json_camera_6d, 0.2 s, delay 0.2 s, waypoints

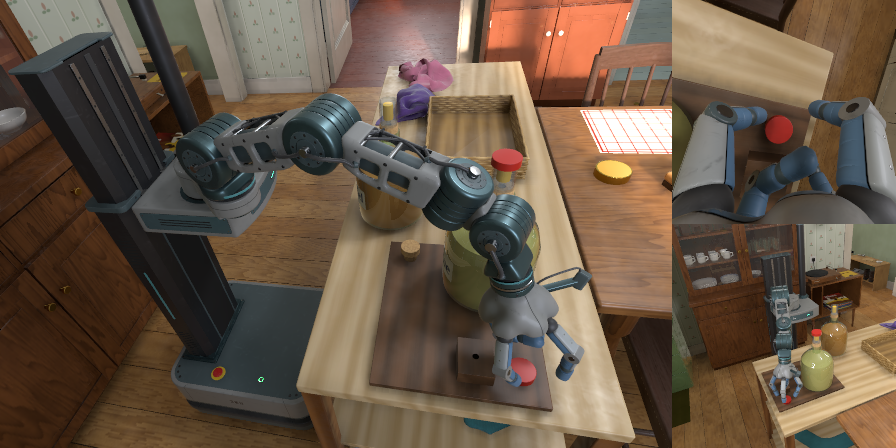R 312 219 667, 34 82 46, -66 56 -50, 67, tips 0 -43 157, 56 0 157, 0 43 157, 24 0 98. Base. Camera 705, -12 -74 -66
{"arm": {"position": [0.312, 0.219, 0.667], "rotation": [0.670, 0.136, -0.730, -0.662, 0.556, -0.503], "gripper": 0.067, "thumb": [0.000, -0.043, 0.157], "index": [0.056, 0.000, 0.157], "middle": [0.000, 0.043, 0.157], "ring": [0.024, 0.000, 0.098]}, "base": [0.000, 0.000, 0.000]}

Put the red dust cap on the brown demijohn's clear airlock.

{"arm": {"position": [0.313, 0.222, 0.669], "rotation": [0.675, 0.122, -0.727, -0.653, 0.557, -0.513], "gripper": 0.067, "thumb": [0.000, -0.043, 0.157], "index": [0.056, 0.000, 0.158], "middle": [0.000, 0.043, 0.157], "ring": [0.024, 0.000, 0.099]}, "base": [0.000, 0.000, 0.000]}
